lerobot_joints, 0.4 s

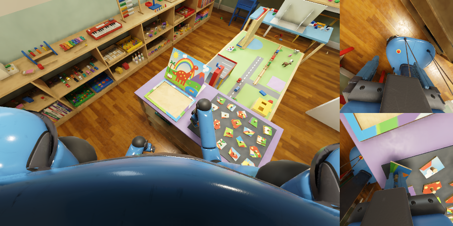R joints -13 1 113 0 -114 -35, 419 -138 845, 0 0 -100, 74 -67 0, 12. L joints -11 -34 119 0 -84 11, 215 190 726, 0 0 -100, 0 -100 0, 94. Torso joints 674. Base. Camera 93 7 1580, 46 5 -89, 11 -99 0
{"right_j1.pos": -13.0, "right_j2.pos": 0.9, "right_j3.pos": 112.6, "right_j4.pos": -0.3, "right_j5.pos": -113.6, "right_j6.pos": -34.9, "right_grip.pos": 13, "left_j1.pos": -10.7, "left_j2.pos": -34.5, "left_j3.pos": 118.8, "left_j4.pos": 0.0, "left_j5.pos": -84.3, "left_j6.pos": 10.7, "left_grip.pos": 100, "t1.pos": 674.2, "forward.pos": 0.0, "left.pos": 0.0, "turn_left.pos": 0.0}

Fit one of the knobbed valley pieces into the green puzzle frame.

{"right_j1.pos": -18.7, "right_j2.pos": 6.5, "right_j3.pos": 105.8, "right_j4.pos": 0.1, "right_j5.pos": -112.1, "right_j6.pos": 16.2, "right_grip.pos": 0, "left_j1.pos": -10.7, "left_j2.pos": -34.5, "left_j3.pos": 118.8, "left_j4.pos": 0.0, "left_j5.pos": -84.3, "left_j6.pos": 10.7, "left_grip.pos": 100, "t1.pos": 674.2, "forward.pos": 0.2, "left.pos": 0.1, "turn_left.pos": 0.0}
